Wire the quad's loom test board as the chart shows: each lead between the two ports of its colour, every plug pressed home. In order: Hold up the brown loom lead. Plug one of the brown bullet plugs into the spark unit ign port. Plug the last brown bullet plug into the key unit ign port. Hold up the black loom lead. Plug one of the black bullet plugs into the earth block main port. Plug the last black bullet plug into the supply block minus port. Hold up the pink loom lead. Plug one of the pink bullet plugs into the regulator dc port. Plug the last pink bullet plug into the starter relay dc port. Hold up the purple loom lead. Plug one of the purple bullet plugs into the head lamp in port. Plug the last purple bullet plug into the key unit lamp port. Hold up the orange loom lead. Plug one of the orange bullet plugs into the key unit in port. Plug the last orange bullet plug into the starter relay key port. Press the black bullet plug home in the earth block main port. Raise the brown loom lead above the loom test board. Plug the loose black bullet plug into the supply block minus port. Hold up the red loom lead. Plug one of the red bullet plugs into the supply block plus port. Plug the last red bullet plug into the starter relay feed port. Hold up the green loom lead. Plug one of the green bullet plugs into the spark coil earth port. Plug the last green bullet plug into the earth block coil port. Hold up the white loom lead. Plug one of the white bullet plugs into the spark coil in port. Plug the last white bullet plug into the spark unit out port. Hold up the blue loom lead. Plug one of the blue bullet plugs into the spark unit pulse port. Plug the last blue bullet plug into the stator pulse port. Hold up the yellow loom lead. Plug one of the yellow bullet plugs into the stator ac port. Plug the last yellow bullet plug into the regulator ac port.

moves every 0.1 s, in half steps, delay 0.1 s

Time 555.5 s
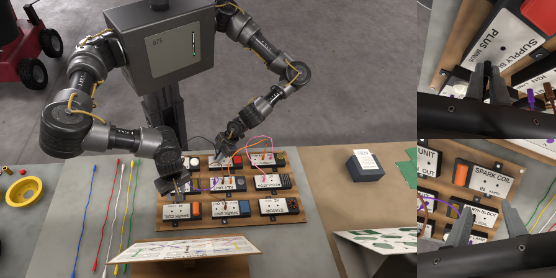C552 R470711351500600500418500443044e419609342 L508745410460590482540500408010e585659452

hold
L500514500500500500513
L500506500
L500500500
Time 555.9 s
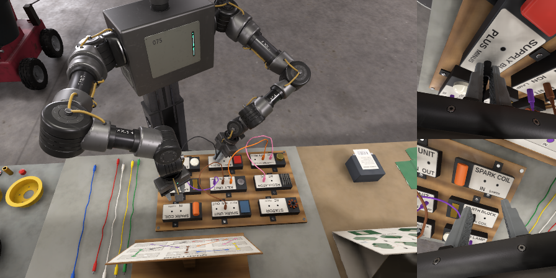C552 R470711351500600500418500443044e419609342 L508745410459590482540500408011e585659453

L498496499
L502492501
L510478507
L519454511e522460506
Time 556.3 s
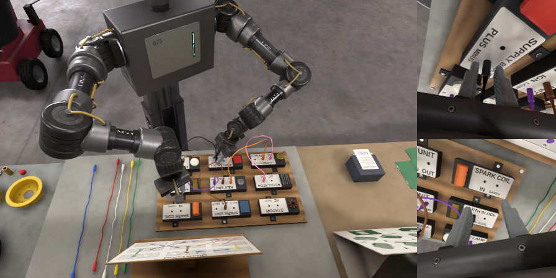C552 R470711351500600500418500443044e419609342 L508744410460590482540500408023e586658453

L524426511e529438504
L526404510
L524382511
L523366508503498499540
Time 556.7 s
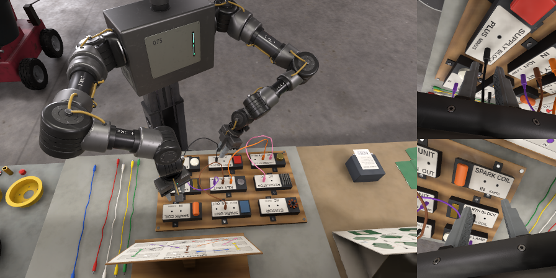C552 R470711351500600500418500443044e419609342 L513728412460590482540499409023e593644455

L526358501503486497540e521382503
L535366490507470494540e514378502
Re498500499 L549396474510448492532e504396502
L557434462512432492500e494426495
